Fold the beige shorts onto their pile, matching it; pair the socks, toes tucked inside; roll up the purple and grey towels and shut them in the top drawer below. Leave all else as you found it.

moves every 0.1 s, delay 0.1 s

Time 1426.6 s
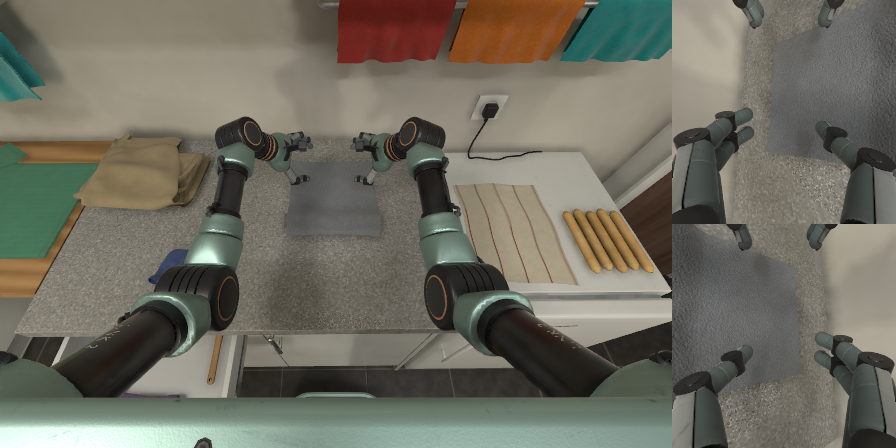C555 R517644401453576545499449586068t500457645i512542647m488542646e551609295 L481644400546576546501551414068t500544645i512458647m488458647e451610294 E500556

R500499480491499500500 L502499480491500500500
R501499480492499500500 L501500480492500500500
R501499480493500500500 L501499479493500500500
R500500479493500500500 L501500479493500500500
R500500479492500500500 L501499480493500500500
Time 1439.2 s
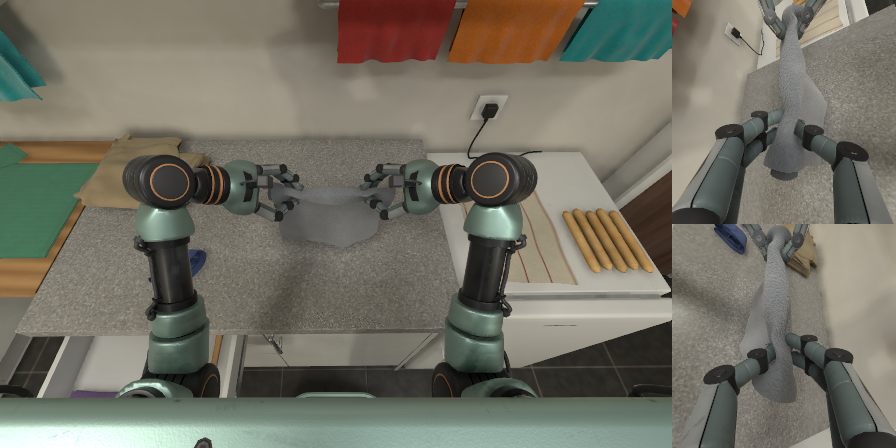C555 R519611350435563543499443582008t500485645i512508648m488512647e553626264 L481612349564563545501557418008t500517645i512492648m488491647e445627263 E500556

hold
hold
hold
hold
hold
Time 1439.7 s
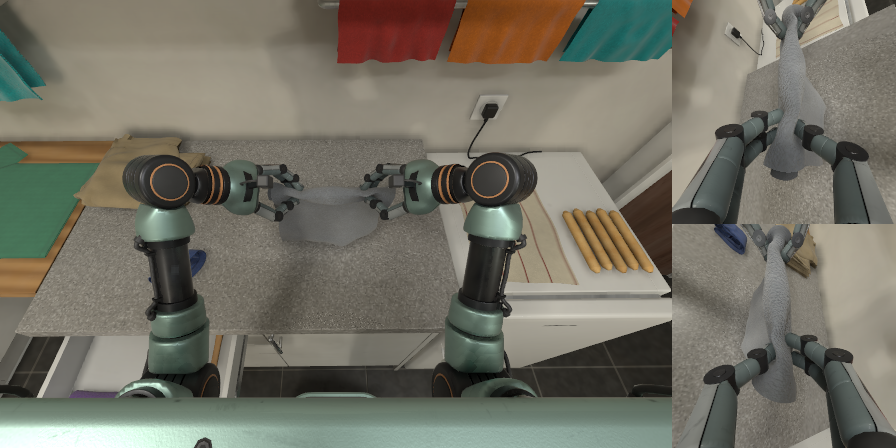C555 R519612350435563543499443582008t500485645i512508648m488512647e553626264 L481612349564563545501557418008t500517645i512492648m488491647e445627263 E500556

hold
hold
hold
hold
hold
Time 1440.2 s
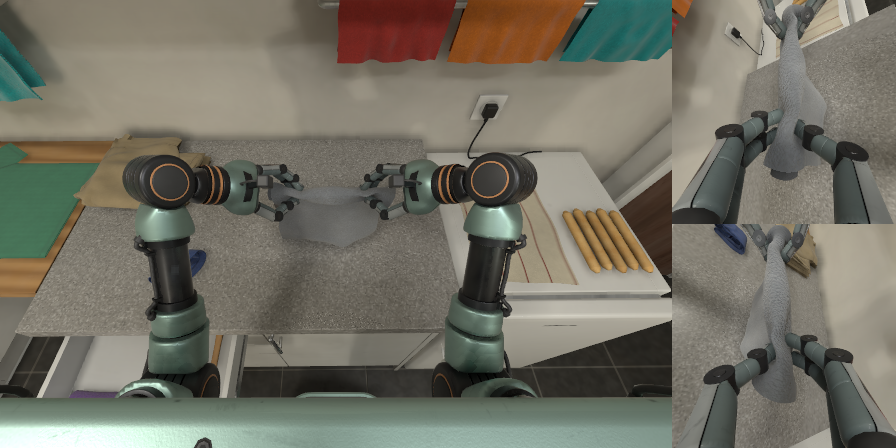C555 R519612350435563543499443582008t500485645i512508648m488512647e553626264 L481612349564563545501557418008t500517645i512492648m488491647e445627263 E500556

hold
hold
hold
hold
hold
hold
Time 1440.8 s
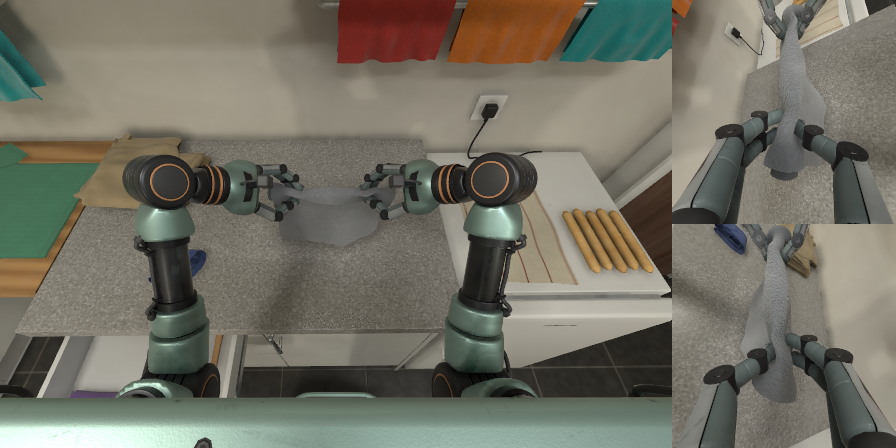C555 R519612350435563543499443582008t500485645i512508648m488512647e553626264 L481612349564563545501557418008t500517645i512492648m488491647e445627263 E500556

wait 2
B496500500
B486500500
B472500500
B458499501
B448499501
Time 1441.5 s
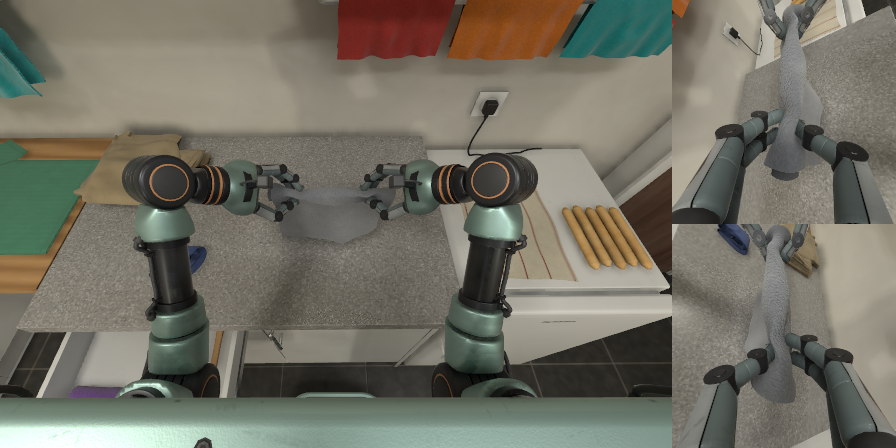C555 R519612348435563543499443582008t500485645i512508648m488512647e553626258 L481612348564563545501557418008t500517645i512492648m488491647e445627257 E500556

L500496493 B440499501
B436500501
B435499501
B437499501
B442499501
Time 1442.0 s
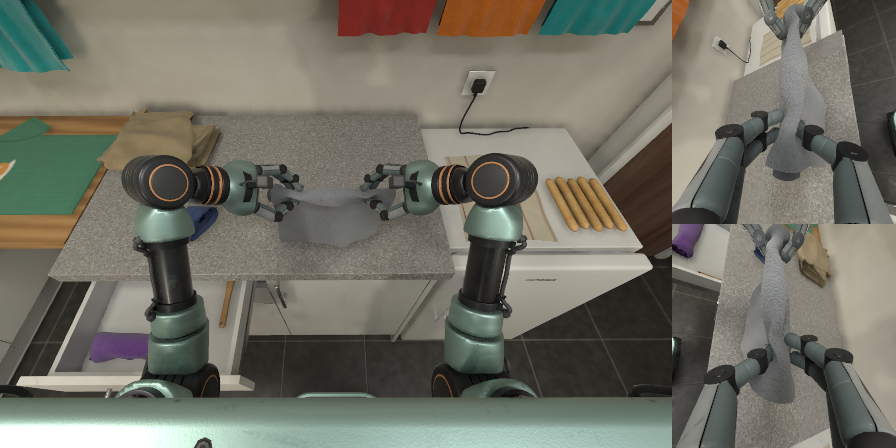C555 R519611350435563543499443582008t500485645i512508648m488512647e553626261 L481611349564563545501557418008t500517645i512492648m488491647e445627260 E500556

B449500500
B459500500
B470500500
B484499501
hold
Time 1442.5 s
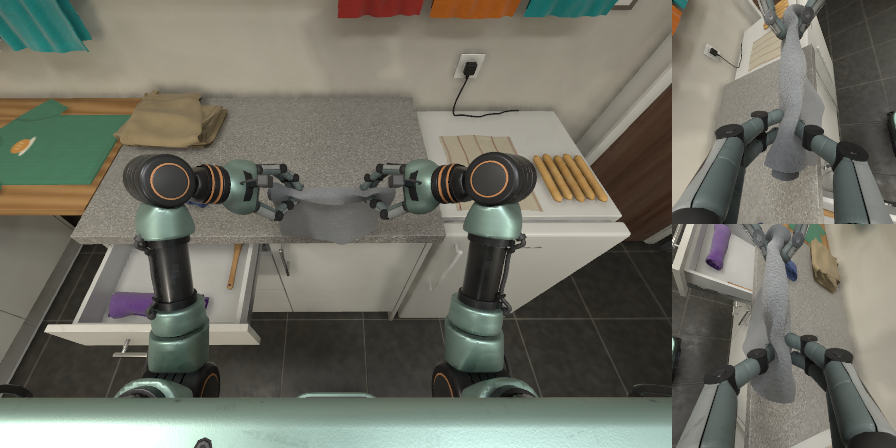C554 R519611351435563543499442582008t500485645i512508648m488512647e553627266 L481611350563563545501558418008t500517645i512492648m488491647e445627265 E500556

hold
hold
hold
hold
hold
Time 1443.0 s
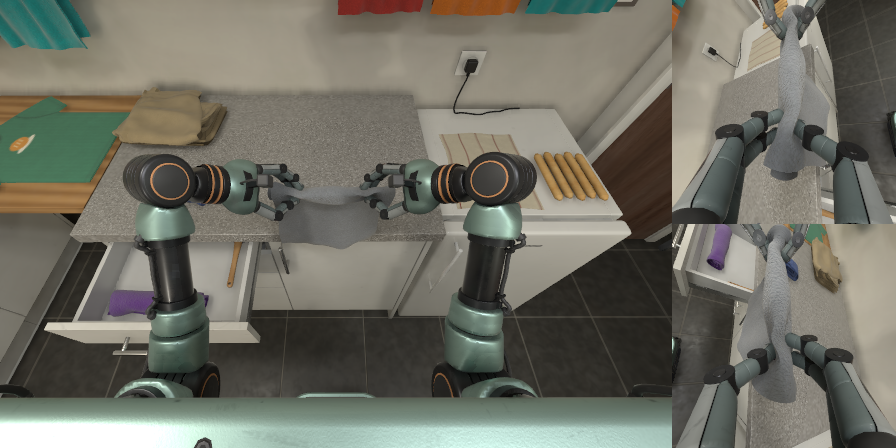C555 R519612349435563543499443582008t500485645i512508648m488512647e553626264 L481612349564563545501557418008t500517645i512492648m488491647e445627262 E500556

hold
hold
hold
hold
hold
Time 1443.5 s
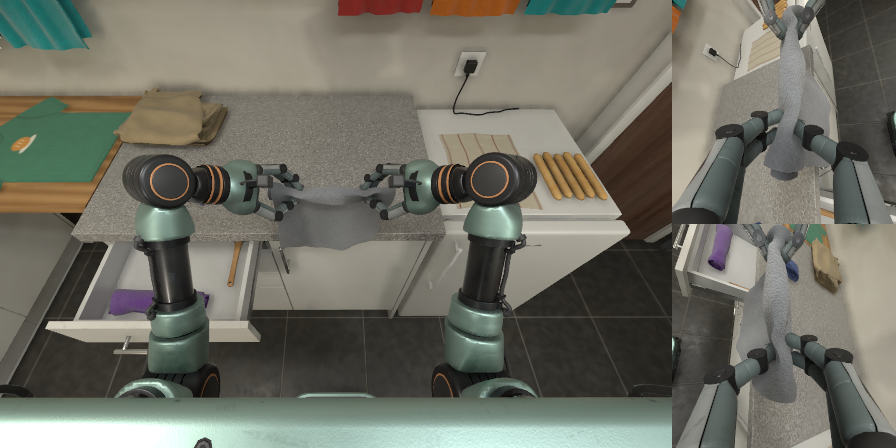C555 R519612350435563543499443582008t500485645i512508648m488512647e553626264 L481612349564563545501557418008t500517645i512492648m488491647e445627263 E500556

hold
R500499498 L500499498
hold
hold
hold
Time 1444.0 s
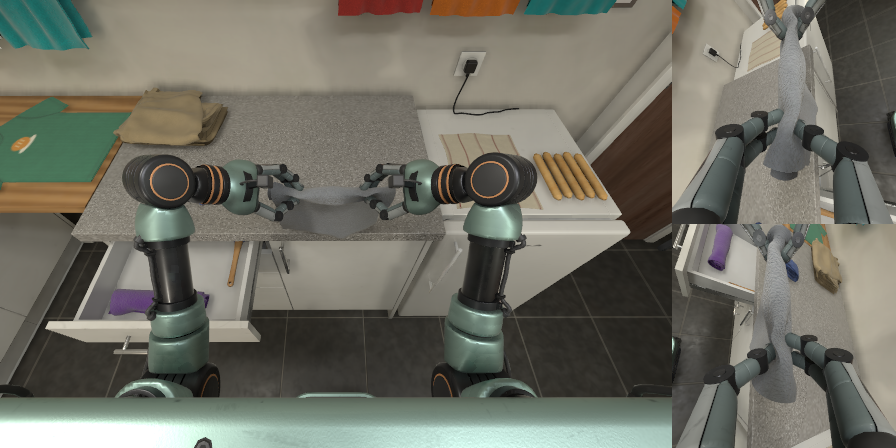C555 R519612350435563543499443582008t500485645i512508648m488512647e553626264 L481612349563563545501557418008t500517645i512492648m488491647e445627263 E500556

hold
hold
hold
hold
hold
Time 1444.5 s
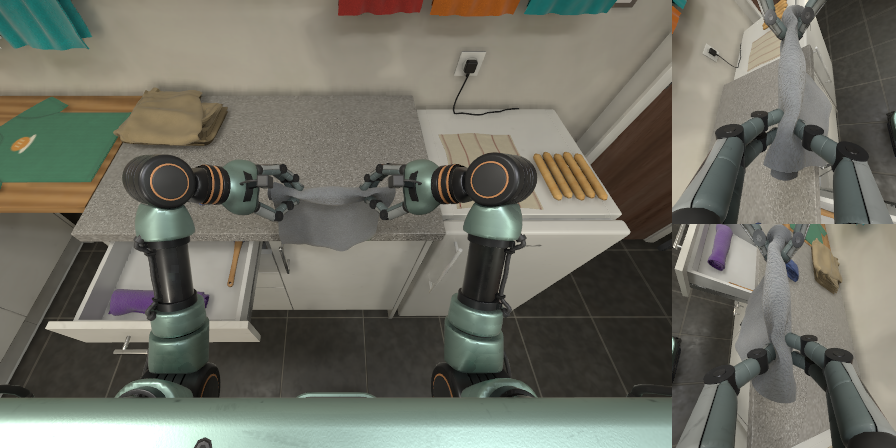C555 R519612350435563543499443582008t500485645i512508648m488512647e553626264 L481612349564563545501557418008t500517645i512492648m488491647e445627263 E500556

hold
hold
hold
hold
hold
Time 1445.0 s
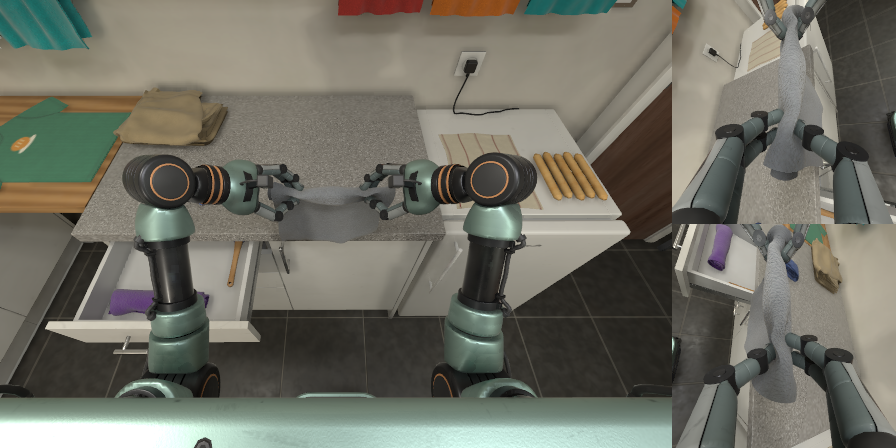C555 R519612350435563543499443582008t500485645i512508648m488512647e553626264 L481612349564563545501557418008t500517645i512492648m488491647e445627263 E500556

hold
hold
hold
hold
hold
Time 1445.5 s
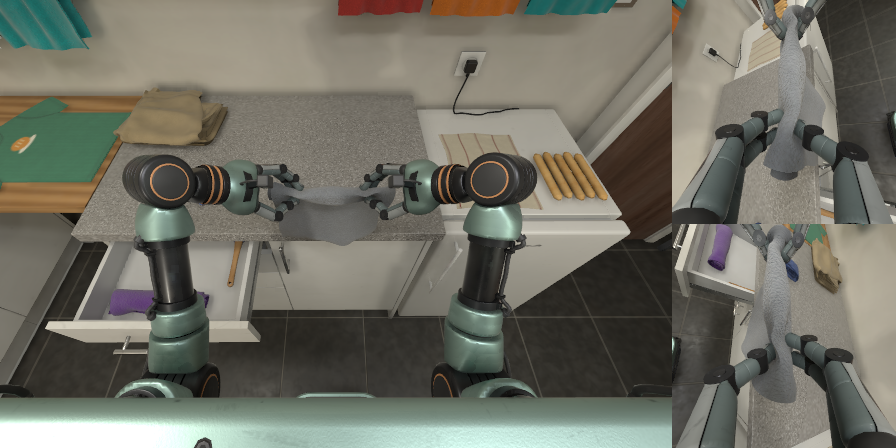C555 R519612350435563543499443582008t500485645i512508648m488512647e553626264 L481612349564563545501557418008t500517645i512492648m488491647e445627263 E500556

hold
hold
hold
hold
hold
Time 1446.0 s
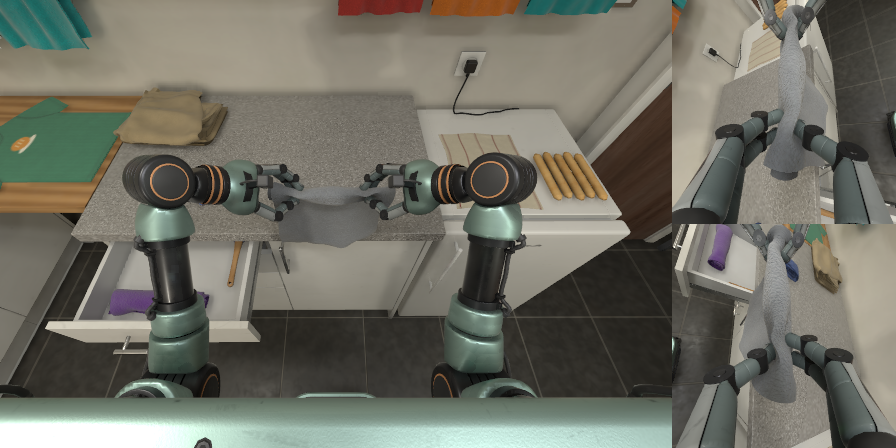C555 R519612350435563543499443582008t500485645i512508648m488512647e553626264 L481612349564563545501557418008t500517645i512492648m488491647e445627263 E500556

hold
hold
R500503498 L500502498
R500507497501500500500 L500507497501500500500
R501511496502501500500 L500511496502500500500
